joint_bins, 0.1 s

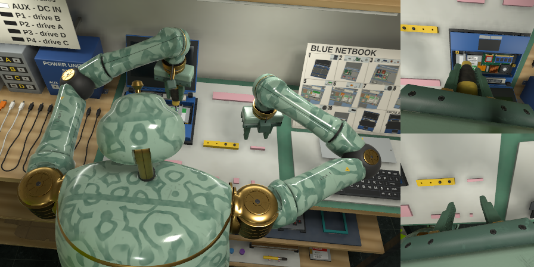R joints 105 65 -71 129 147 -129 102, 418 -268 971, 6 2 -100, 17 -98 -1, 52. L joints 110 7 -73 81 147 -139 -61, 515 -6 1013, 0 0 -100, 17 98 0, 29. Torso joints 209. Base. Camera -246 -124 1842, 60 3 -80, 8 -100 3

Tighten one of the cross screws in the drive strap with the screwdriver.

128 128 128 128 128 128 128 120 126 128 130 128 128 126 113 1 128 128 128 128
